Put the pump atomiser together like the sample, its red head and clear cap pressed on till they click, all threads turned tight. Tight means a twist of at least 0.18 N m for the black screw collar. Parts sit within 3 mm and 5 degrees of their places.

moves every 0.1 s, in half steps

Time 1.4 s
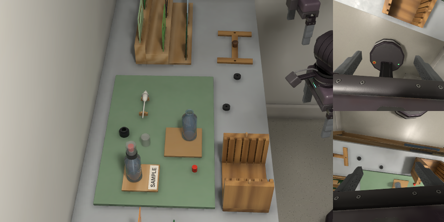C547 R591736550500600499518500402110e661671582 L587738466500600500482500598110e658671430

R502498498 L502500498
B502497502
B509491508
B517482515
L496502501 B526474522
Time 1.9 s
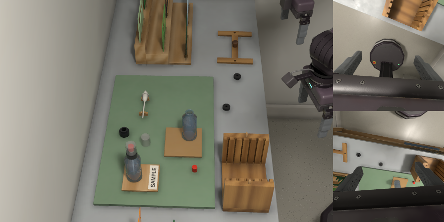C547 R584735549499600500522500402110e654671583 L583738466500600500479500598110e655671433

B533467528
B538462533
B542458536
B544456538
B544457538
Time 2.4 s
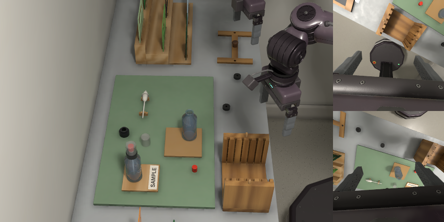C547 R550736551500600499535499406110e617671593 L560738467500600500466500594110e637671443

B542459537
B539462534
B533466529
B527473524
B519481517
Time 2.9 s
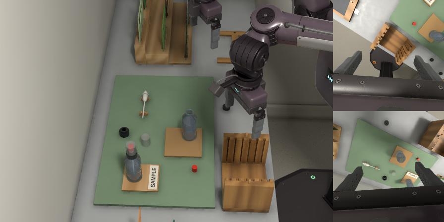C547 R521736547500600499545499411110e582671596 L541738465501600500455500589110e620671450

B510489509
hold
hold
hold
L500500500
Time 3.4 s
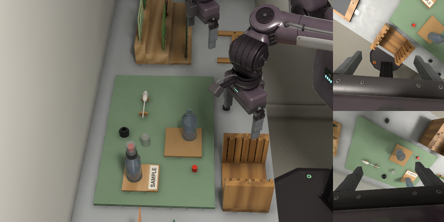C547 R521735546500600499546500411110e577671597 L541738464500600500454500589110e618671451

hold
hold
hold
hold
hold
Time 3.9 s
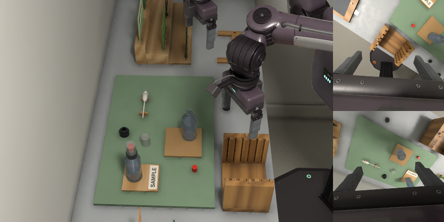C547 R520736546500600499546499411110e577671597 L540738465500600500454500589110e618671451

R502498500
R497498505
R495494513498502502500
R493490523495504503500
R489488532493504505500
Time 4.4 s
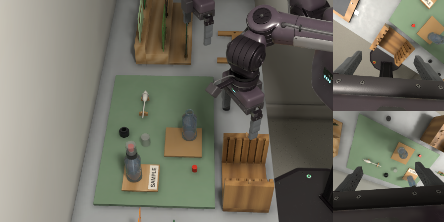C547 R517734550499600497544498410110e578671599 L540738465500600500454500589110e618671451

R485486538490506506500e515508526
R484486546490506506500
R484486554488506508500 L502500498
R482486562486508507500
R482490570486508507500e522522540
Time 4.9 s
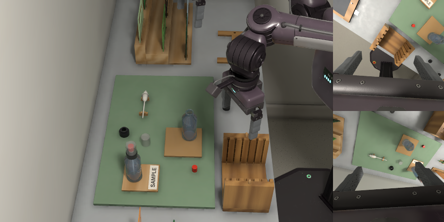C547 R512731565492599485539489408110e583676609 L540738465500600500454500589110e618671451

R483498574486508507500e524524540
R485504577484508507500e521534546
R487510577482506506500e518542549
R489520577480504506500e516548549
R490532574480502506500
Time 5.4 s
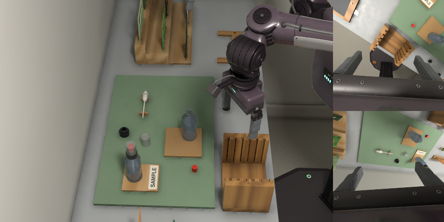C547 R507735587485593468535475410110e589687623 L540738465500600500454500589110e618671451

R491544566480502506500
R493554558483500504500
R493562548483496504500e496566536
R491570533483492504500e488574534
R490578518483490504500e482574527
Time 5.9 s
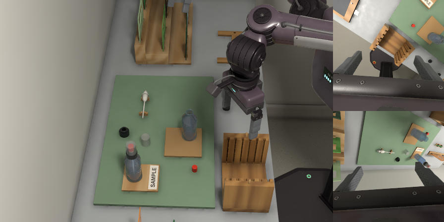C547 R504752600483585450540460417110e590705635 L540738465500600500454500589110e618671451

R488582506483486502500e475572519
R488582489485484503500e465568511
R487580475489480504500e462566506
R485576464492478507500e457562499
R484572453494476507500e449554489
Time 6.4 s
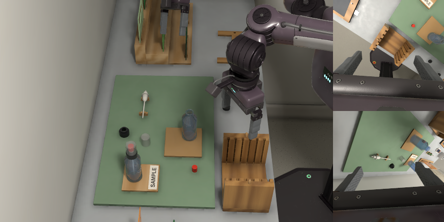C547 R499775595490578438556452432110e582724638 L540738465500600500454500589110e618671451

R485566447496472507500e445544482
R484558443498470508500e441536481
R484548441502470509500e440528474
R484538443506470512500
R483532449508470512500
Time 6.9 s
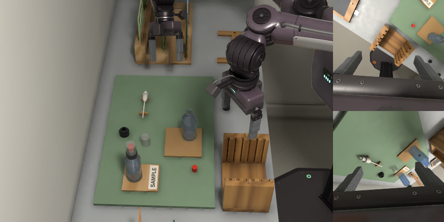C547 R494790579502578438577459451110e568733632 L540738465500600500454500589110e618671451

R484524453510470512500e446508467
R481516459511470515500e452490467 Le494500501
R480510469513472515500e458482466
R475502474516470518500e457476464
R477496483517474516500e463474465
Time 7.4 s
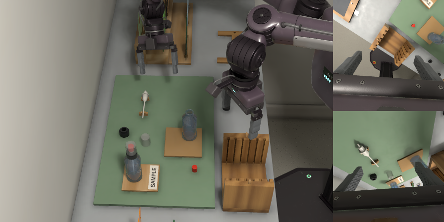C547 R488794570507585448591473470110e556731623 L540738465500600500454500589110e618671450

R479492491517478514500e468474468
R478488497517480514500e472472469
R479484503517482514500e476468470
R480482506515484514500e483468476
R482480508513486513500e486470479
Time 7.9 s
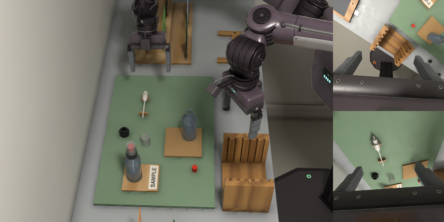C547 R481790571504593464599491486110e550723617 L540738465500600500454500589110e618671451

R483480511514488511500e486474479
R485480511512490509500e486478479
R488484510509492506500e493480484
R492486508507496506500e494486488
R497488505505498505500e494490490
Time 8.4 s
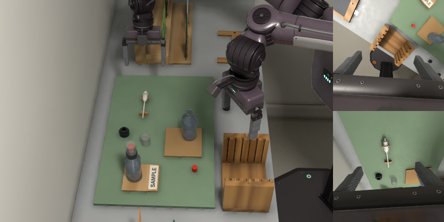C547 R476786573499596473600499493110e548717614 L540738465500600500454500589110e618671451

R500492502503498503500
hold
hold
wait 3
R506496499
R507496497
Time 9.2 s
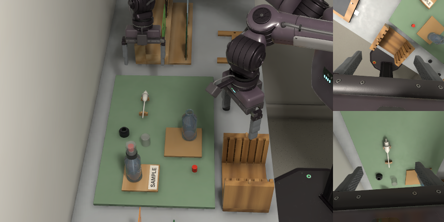C547 R476785574499597474600500494110e548716613 L540738465500600500454500589110e618671451

hold
R504498499
hold
R504498501500500500460 L504500499500500500468
R500498500500500500460 L502502502499506504500
R495500497500500500460 L497506503496516507500
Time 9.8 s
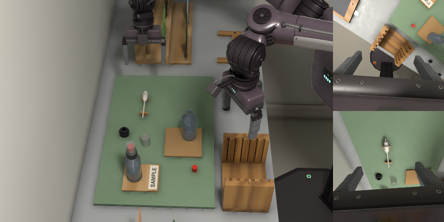C547 R476785574499597474600500494109e548716613 L540738465499600500456500590108e618671450

R485504493 L487520511494534517500
R473510492502500502460 L474536523492554527500e501516449
R467516491502500502460 L466548531495564534500
R469518491500500500468 L461554538498568536500
R477518493 L459558546504570538500
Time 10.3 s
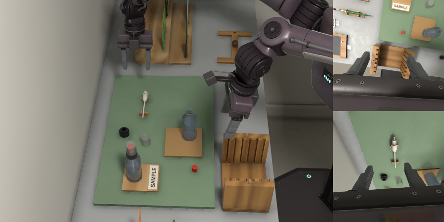C547 R469789572499597474600500494058e543716605 L532749472474596501505500600078e619675437

R482518496 L460562549508570537500e490540443
R490520498 L464564549513568534500e484548445
R496520499 L464568551517570533500e475560447
R504520499 L464572551522570531500e464574451
R508518500 L466572552526570528500e453586461
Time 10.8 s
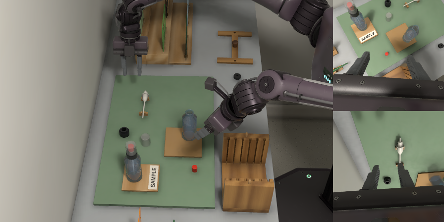C547 R465795571499597474600500494038e540718602 L520768487457582538566500575078e614689422

R516520503 L470574551530570523500e444596475
R523522505 L475578550531570519500e431608495
R527522506 L477576548533568516500e424616518
R533522507 L479576547534564512500
R533522507 L485570542531558509500
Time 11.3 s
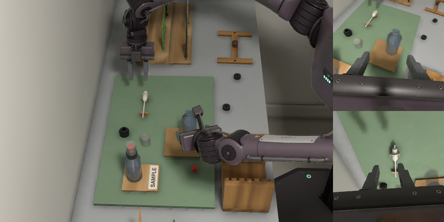C547 R471802572498597474600500494038e544721610 L512789501485558580598499519078e596719423

R532520505 L492558535526548504500
R528518504 L498548528520540500500
R520514502 L502532519514526501500
R512508501 L504516511508514500500
R506502499
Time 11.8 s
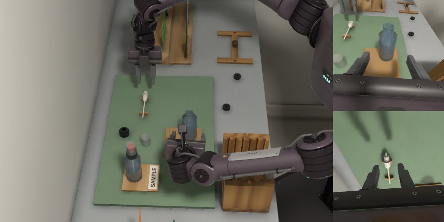C547 R476807574498597474600500494038e548724615 L511801508513543590599500485078e586742440

hold
hold
L504498499500500500500
R504498501
R504500501
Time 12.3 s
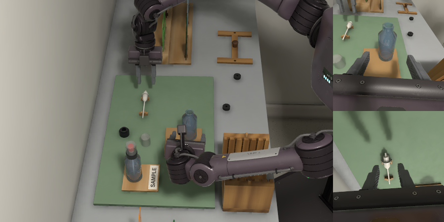C547 R476807574499597474600500494038e548724615 L511801508514542590599500485078e586742440

R500512500
R497528497
R497544497
R498550500
R500542500
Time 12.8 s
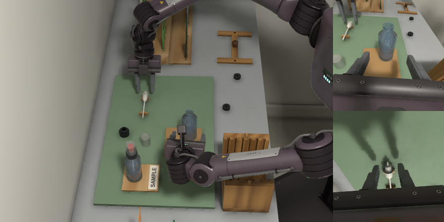C547 R475818574499597474600500494038e546727613 L511801508514542590599500485078e586742440

R502526498
R504512499
hold
hold
hold
R502496500500498500500
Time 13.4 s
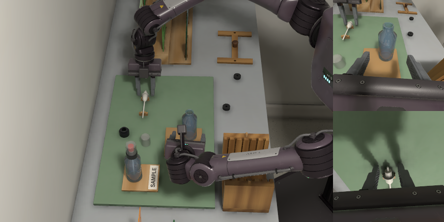C547 R475821573499597474600500494038e545728612 L511801508514542590599500485078e586742440

R502496500500498500462
hold
hold
hold
hold
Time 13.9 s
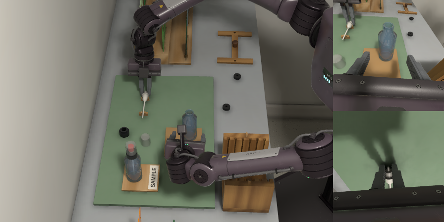C547 R475821574499597474600500495013e545728612 L511801508514542590599500485078e586742440

hold
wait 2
R502484498
R503466497502496500500
R505446489512476501500
R507434479524454503500
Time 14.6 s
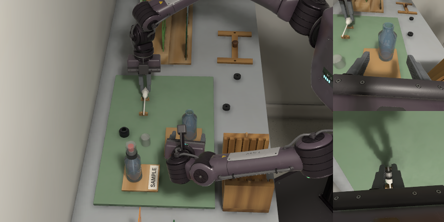C547 R475816573500597476600500499013e544725611 L511801508514542590599500485078e586742440

R509436469530440505500
R510444463531434507500 L502498498
R510450463530432513500
R510454463527432516500
R510456463524434520500e500466482
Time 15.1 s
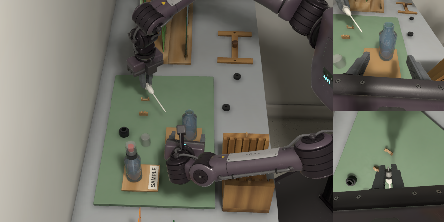C547 R477801564497600503583501556013e540714600 L510801508514542590599500485078e586742441

R513456462523434524500e506466491
R513456458519434525500e513472505
R513458458515434526500
R515458458510434529500
R518458457507434532500
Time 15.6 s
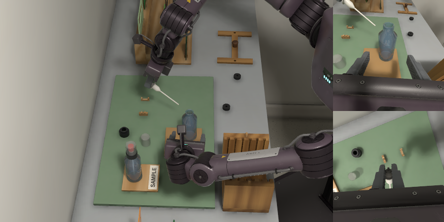C547 R480788552464593509526500597013e545708605 L511801508514542590599500485078e586742441

R520460455503432531500
R523460454499432531500e535548565
R527458455495434532500e543570573
R528460455491434531500e552578571
R532458456488432528500
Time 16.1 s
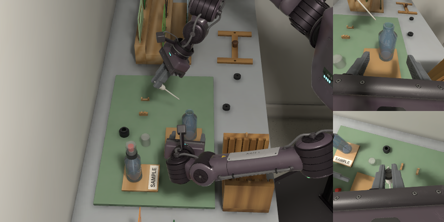C547 R486777539441577476462500593013e557723624 L511801508514542590599500485078e586742441

R536460457484432527500
R541460456478432526500
R546462457477432521500
R550462460473432519500
R553464465472430516500e527536508
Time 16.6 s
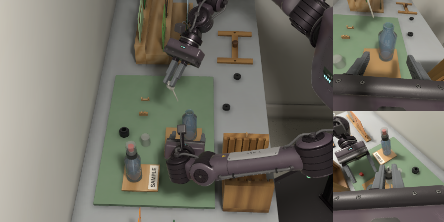C547 R496767529454557432418500557013e574741635 L511801508514542590599500485078e586743441

R556464469469430511500e509508504
R555468473468432507500e492484498
R552478479473440502500
R542482487477450501500 L504498499
R528492494486466499500
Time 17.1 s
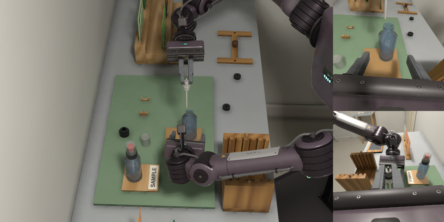C547 R510759522505529405400500495013e573740634 L511801508514542590599500485078e586743441

R515498499492482498500
hold
hold
hold
R504502499500500500500
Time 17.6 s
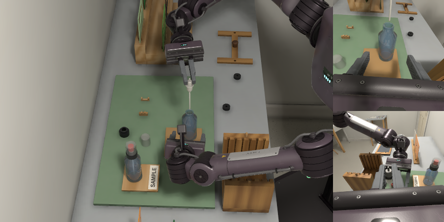C547 R512759522513526404401500487013e571738634 L511801508514542590599500485078e586742441

R504508499
R504524499
R502540498
R502552500
R502558500
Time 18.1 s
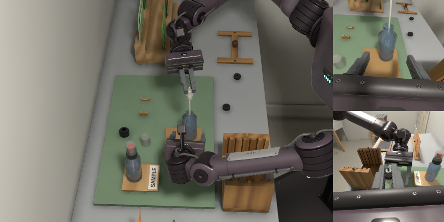C547 R512769522513526404401500486013e571738633 L511801508514542590599500485078e586742441

R502558498
R504554499
R504544501
R504534501
R504528501
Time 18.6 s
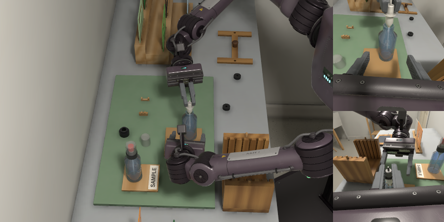C547 R512782522513526404401500486013e568736632 L511801508514542590599500485078e586742441

R502522500
R502518498
R504516499
R504512501
R502508500
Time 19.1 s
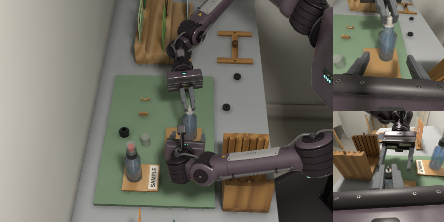C547 R512787522513526404401500486013e566736631 L511801508514542590599500485078e586742441

R502504498
R502502498
R504502501500500500500
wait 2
R502498500500500500500
hold
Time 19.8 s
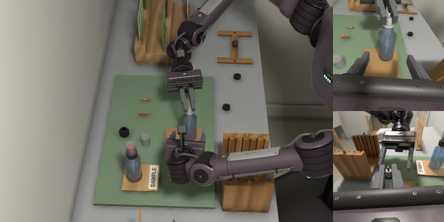C547 R512788522513525404401499486013e565735630 L511801508514542590599500485078e586742441

hold
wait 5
R504498499500500500522
hold
hold
R502498500
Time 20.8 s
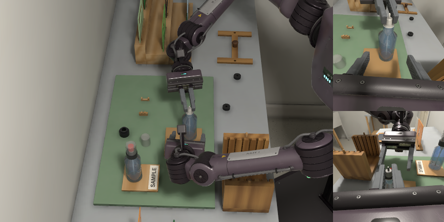C547 R512788522513525404401500486019e565735631 L511801508514542590599500485078e586742441

hold
hold
hold
R504488499
R504476499502500500520
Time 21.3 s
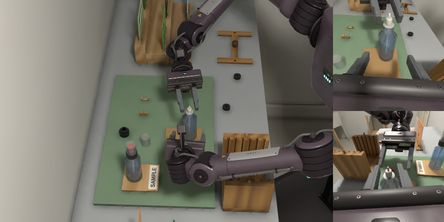C547 R512787522513525404401500486035e566736631 L511801508514542590599500485078e586742441

R490458498510506500500
R472444498524514501500
R452456504538520502500
R435486506549524503500
R423508505553526500500
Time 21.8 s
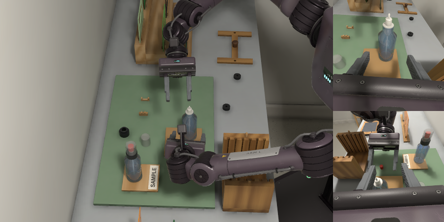C547 R501778522499550413400500501055e564733630 L511801508514542590599500485078e586742441

R419520506552526497500e429454443
R418528508552528495500
R422536509553528491500
R422540511552526489500
R424548512550528487500
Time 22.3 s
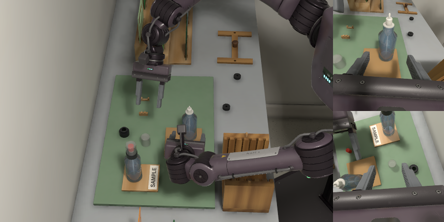C547 R478786525487586450404501526055e544719609 L511801508514542590599500485078e586742441

R430550511548526486500
R440550511544524485500
R448550511538522484500
R461550510532518485500
R472550508525516487500e487540347
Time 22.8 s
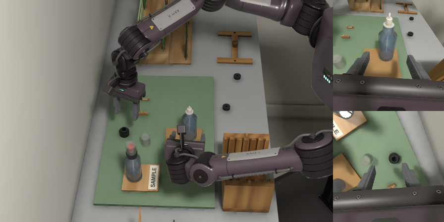C547 R461801528495599489412501547055e531717570 L511801508514542590599500485078e586742441

R478542505521512490500e498550362
R487524501513506497500e505548405
R500512498506502499500e503538449
R505506503
hold
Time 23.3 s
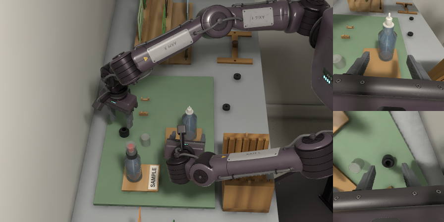C547 R457808528500600500415500552055e531726550 L511801508514542590599500485078e586742441

hold
hold
hold
hold
R509498504
R511498505
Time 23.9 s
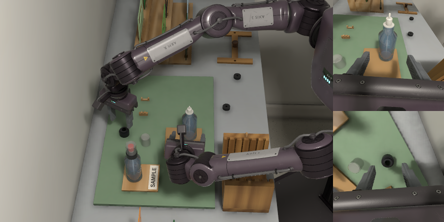C547 R457808529500600500415500552055e531725551 L511801508514542590599500485078e586742441

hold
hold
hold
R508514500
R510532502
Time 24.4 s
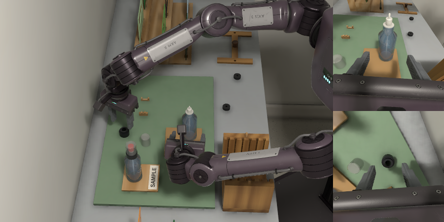C547 R458810529500600500415500552055e531725552 L511801508514542590599500485078e586742441

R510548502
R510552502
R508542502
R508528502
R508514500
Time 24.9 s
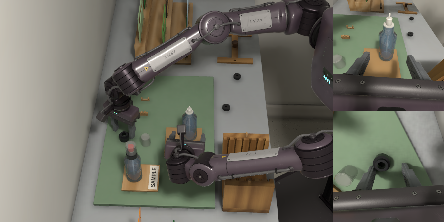C547 R459822529500600500415500552055e531732552 L511801508514542590599500485078e586742441

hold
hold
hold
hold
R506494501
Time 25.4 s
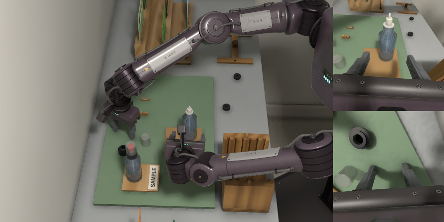C547 R459822529500600500415500552055e531732552 L511801508514542590599500485078e586742441

R506480501
R508466500500504500500
R521454498500528500500
R532450495502556498500
R541458491503576497500
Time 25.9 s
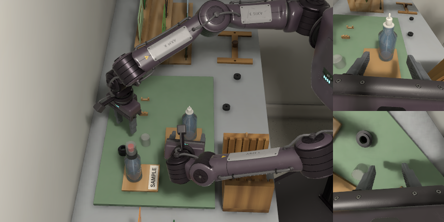C547 R462812528501600501434500575055e530726555 L511801508514542590599500485078e586742441

R547474484503588497500
R543482483503592497500e500494510
R535484481501592494500e501494496
R527486479499592494500e502492492
R523488479499592496500e501498488
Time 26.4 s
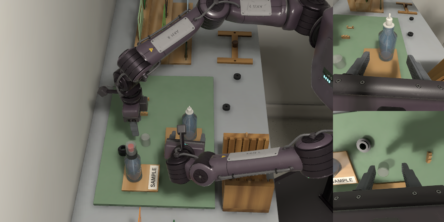C547 R470807522506600499516500599055e530722560 L511801508514542590599500485078e586742441

R515490479499594496500e501504488
R509490479497594495500e501502486
R501490478497592495500e501504488
R495492476497592497500e500506490
R489496477497592497500e499514487
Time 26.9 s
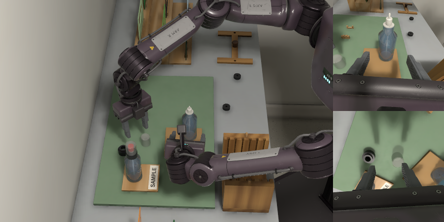C547 R470805516505599491587500549055e530722561 L511801508514542590599500485078e586742441

R480496477496592499500e498518481
R474498478496592499500e500518471
R470502479494592501500
R469504483496582501500
R472506488496568501500
